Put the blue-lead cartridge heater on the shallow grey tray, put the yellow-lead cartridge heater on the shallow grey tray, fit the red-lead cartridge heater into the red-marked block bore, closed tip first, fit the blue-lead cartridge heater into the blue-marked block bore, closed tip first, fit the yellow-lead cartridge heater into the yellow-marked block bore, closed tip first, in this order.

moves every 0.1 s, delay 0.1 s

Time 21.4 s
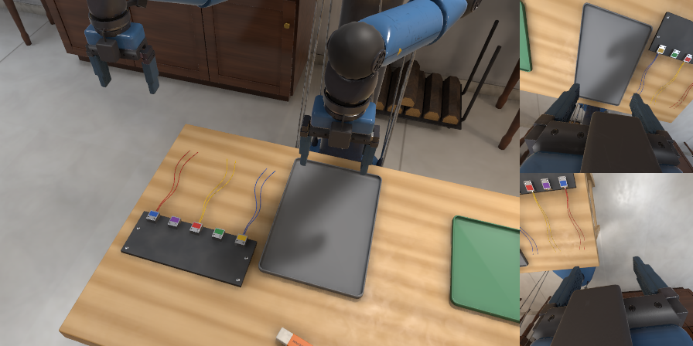C550 R432637423500600500402500521094e489602474 L531642375500600500402500521094e584593434

hold
R500502500 L500503500
R500509500e500509500 L500509500e500509500
R500518500e500518500 L500517500e500518500
R500523500e501522500 L500522500e500522500
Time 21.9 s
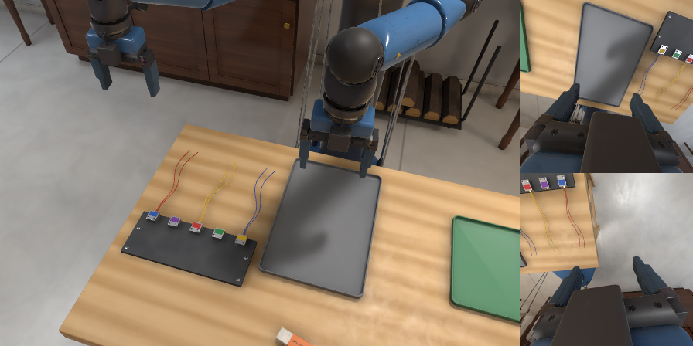C550 R432640423500600500402500521094e490604474 L531645375500600500402500521094e584594434

R500522500e501521500 L500522500e500521500
R500518500e500520500 L500519500e500521500
R500511500e499516499 L500511500e500516500
hold
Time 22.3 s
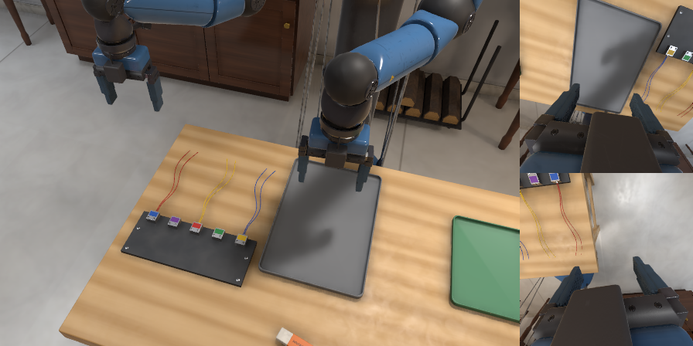C550 R432649423500600500402500521094e490613474 L531655375500600500402500521094e584603434

hold
L500500501
hold
hold
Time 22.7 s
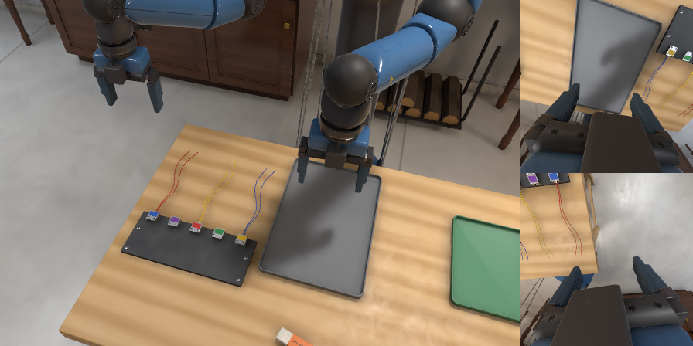C550 R432650423500600500402500521094e489615474 L531655375500600500402500521094e584605434

R505502495500500500460 L507500499
R512504489500500500460 L514500499
R519506482500501500460 L518500499
R525507476 L519500499
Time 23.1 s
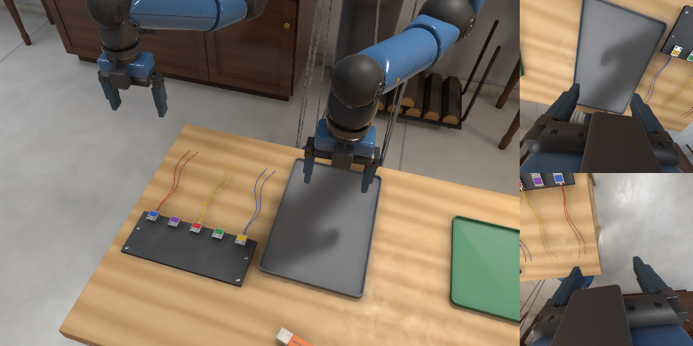C550 R437651419500600500402500522094e491615473 L536655375500600500402500521094e587607435

R531509471500501500500 L519500498
R534511468500501500460 L519500498
R534512466499502500460 L519500499
R534512466499502500466 L519500499
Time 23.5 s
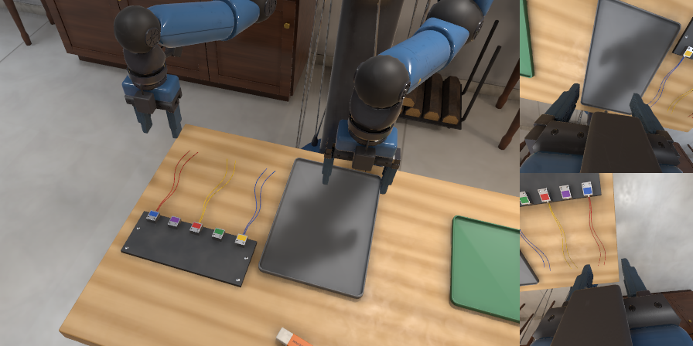C550 R452656405500600501403500524054e496615469 L544655374500600500402500521094e592609437

R535512466 L518499498
R535511466499501499500 L518500499
R535511466499502499500 L519500499
R535511465 L519500499
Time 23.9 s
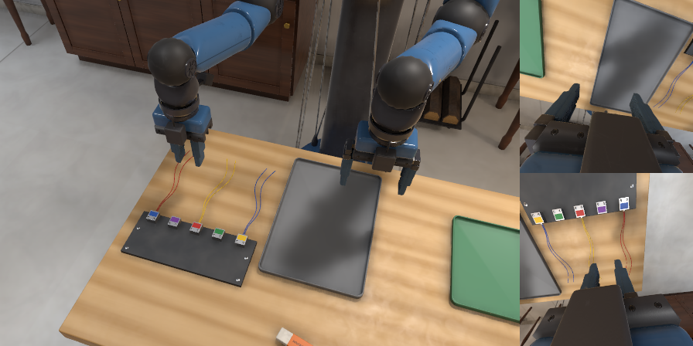C550 R467661390500600500403500526020e499614463 L553655374500600500402500521094e596611439

R535512466500501500500 L519500499
R535511466500502500500 L518500498
R534511466 L518500498
R532513468499501500500 L518500499
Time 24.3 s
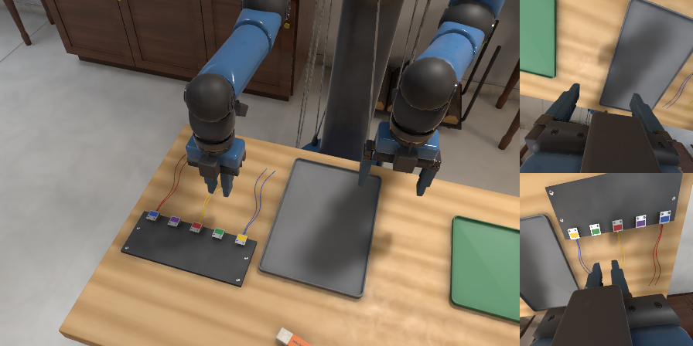C550 R483667375500600501404499528020e502609452 L561655373500600500402500521094e600613441

R526518475499501500500 L516500499
R518521483 L513500499
R509518491 L508500500
R502513497
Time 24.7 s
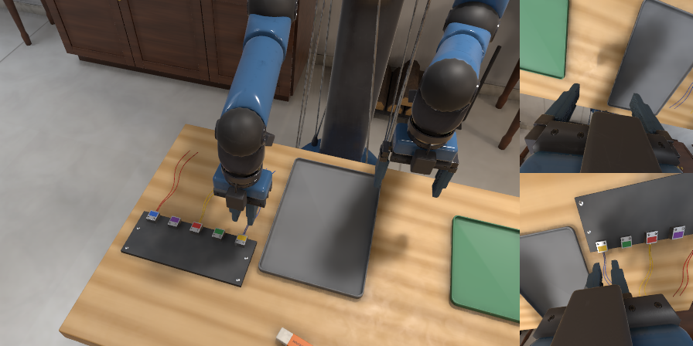C550 R492675367499600500404499529020e504605445 L567655372500600500402500521094e602614442

R499507500
R499502500
R500500500
hold
hold
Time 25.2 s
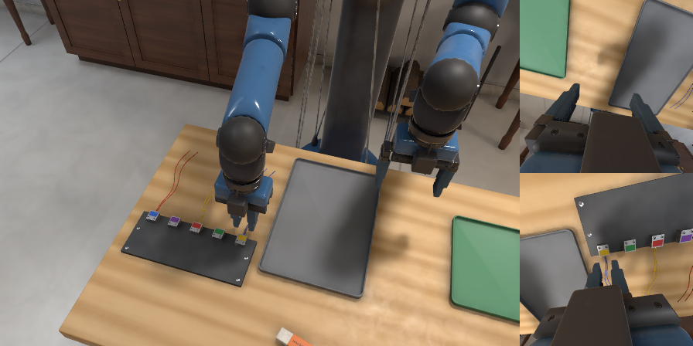C550 R491677367500600500404500529020e504605445 L566655373500600500402500521094e602614442

hold
hold
R500505501
R501511500
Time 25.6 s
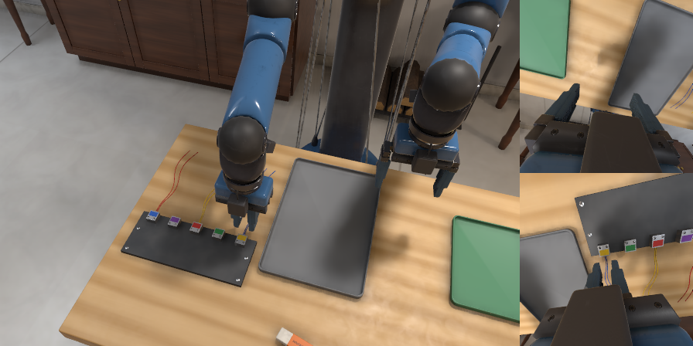C550 R491678367500600500404500529020e504605445 L566655373500600500402500521094e602614442

R501511500
R500508499
R499506498
R499504497
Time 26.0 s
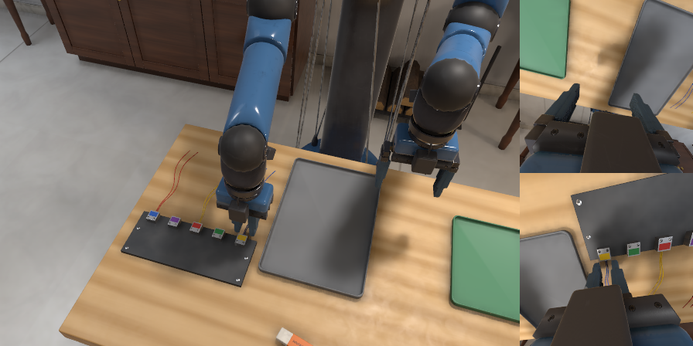C550 R492682366500600500404500529020e504604443 L566655373500600500402500521094e602614442

hold
hold
hold
R500500500500500500480
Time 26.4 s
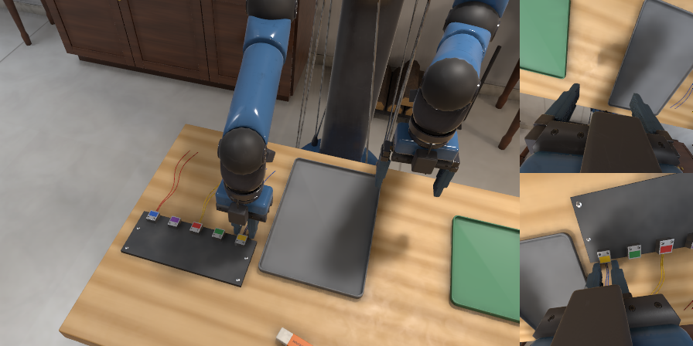C550 R491683366500600500404500529020e504604442 L566655373500600500402500521094e602614442

hold
hold
hold
hold
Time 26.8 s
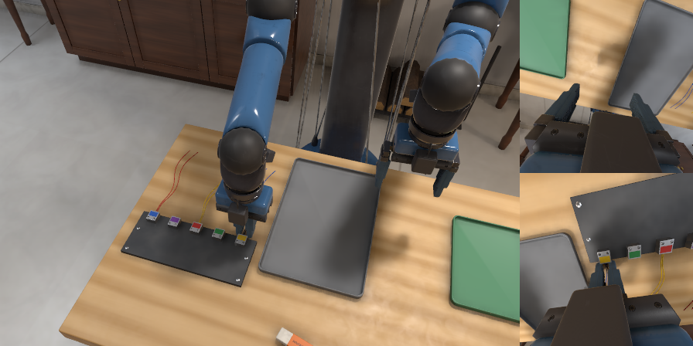C550 R491683366500600500404500529006e504604442 L566655373500600500402500521094e602614442

hold
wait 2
R502500504
R503500508
R504500512
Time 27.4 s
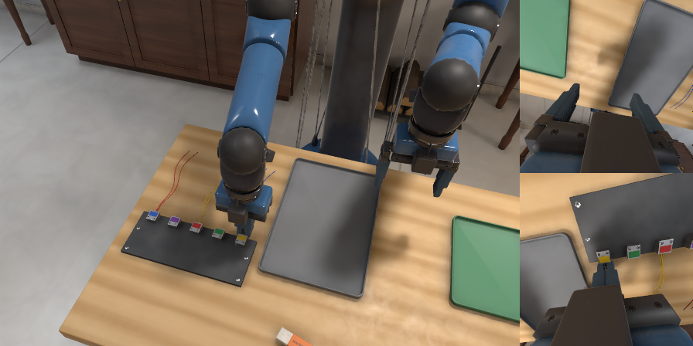C550 R491683367499600500404499529005e504605444 L566655372500600500402500521094e602614442

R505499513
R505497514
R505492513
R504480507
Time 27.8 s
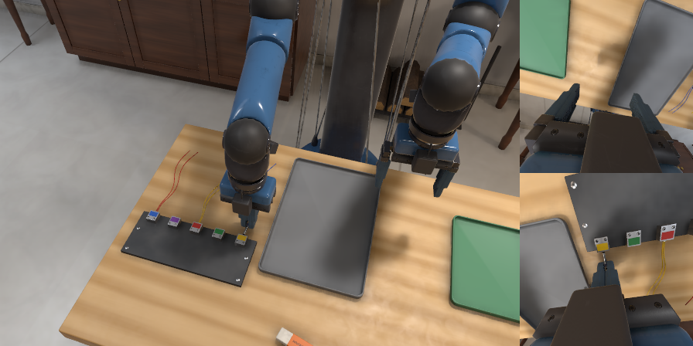C550 R494682373500600500404500529005e506609451 L566655373500600500402500521094e602614442

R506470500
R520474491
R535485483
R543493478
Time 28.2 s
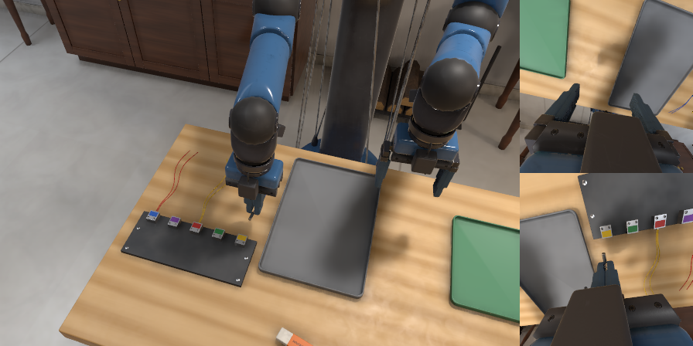C550 R500671371500600500404500529005e509609450 L566655373500600500402500521094e602614442

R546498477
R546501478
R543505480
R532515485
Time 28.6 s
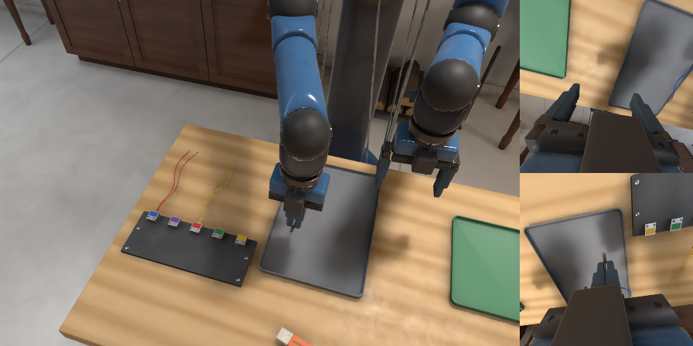C550 R520671361499600500404499529005e517602439 L566655372500600500402500521094e602614442

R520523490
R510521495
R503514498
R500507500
